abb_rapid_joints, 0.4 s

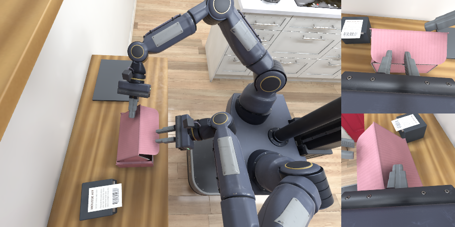R joints 19 52 36 73 5 52 97, 605 -48 1038, 11 79 -61, 99 -15 0, 0. L joints 16 57 65 126 50 -85 107, 499 36 1039, 86 -1 -51, -1 -100 0, 25. Torso joints 549. Base. Camera 502 222 1614, -7 -43 -90, -100 1 7
T_ROB_R: MoveAbsJ [19.2,51.6,36.0,72.9,5.3,52.2,97.1], vmax, fine, tool0;
T_ROB_R: g_MoveTo 0.0;
T_ROB_L: MoveAbsJ [15.6,56.9,64.8,125.5,50.1,-85.1,107.3], vmax, fine, tool0;
T_ROB_L: g_MoveTo 25.3;
Set_torso [549.3];
Set_base [0.0,0.0,0.0];

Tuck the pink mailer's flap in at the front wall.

T_ROB_R: MoveAbsJ [19.3,51.2,35.8,73.8,5.1,51.7,97.0], vmax, fine, tool0;
T_ROB_L: MoveAbsJ [13.3,60.6,61.3,119.3,48.7,-84.2,106.8], vmax, fine, tool0;
Set_base [-0.1,-0.2,0.0];
